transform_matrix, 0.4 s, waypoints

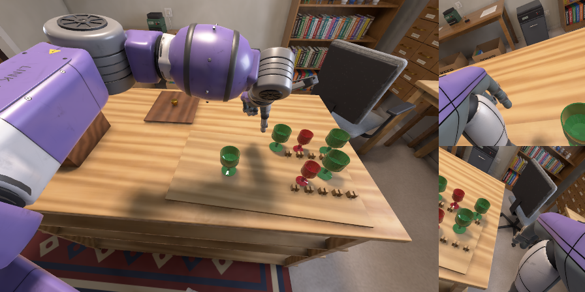R 345 -340 291, 0 0 -100, 100 0 0, 96, tips 15 -12 123, 21 106 124, 4 106 125, -13 107 122. L 586 48 142, 10 -15 -98, -84 -54 0, 44, tips 15 -6 125, 15 -87 126, 6 -44 74, -10 -40 66. Base. Head 20 48. Camera 170 27 459, 63 23 -74, 34 -94 0
right matrix: 0.000 1.000 0.000 0.345 1.000 0.000 0.000 -0.340 0.000 0.000 -1.000 0.291; gripper: 0.096; thumb: 0.015 -0.012 0.123; index: 0.021 0.106 0.124; middle: 0.004 0.106 0.125; ring: -0.013 0.107 0.122
left matrix: 0.530 -0.842 0.099 0.586 -0.828 -0.539 -0.152 0.048 0.182 -0.002 -0.983 0.142; gripper: 0.044; thumb: 0.015 -0.006 0.125; index: 0.015 -0.087 0.126; middle: 0.006 -0.044 0.074; ring: -0.010 -0.040 0.066
base: 0.000 0.000 0.000
head: 0.347 0.837

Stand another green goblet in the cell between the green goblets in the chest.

right matrix: 0.000 1.000 0.000 0.345 1.000 0.000 0.001 -0.340 0.001 0.000 -1.000 0.290
left matrix: 0.492 -0.860 0.134 0.617 -0.831 -0.510 -0.224 -0.031 0.261 -0.001 -0.965 0.132; gripper: 0.043; thumb: 0.015 -0.007 0.125; ring: -0.009 -0.041 0.066
